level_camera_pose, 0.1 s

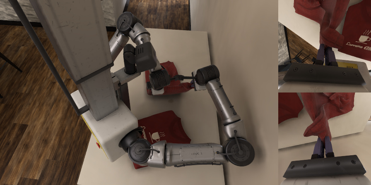R 271 790 610, -5 91 42, -11 -42 90, 8. L 61 788 585, -6 91 42, 12 42 -90, 8. Base. Camera 1905, -2 82 58, 100 3 0
R568698402495591542489458590008 L515697396494591542512542410008 B500500500

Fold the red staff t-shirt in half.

R568698402495591542489458590007 L515697396494591542512542410007
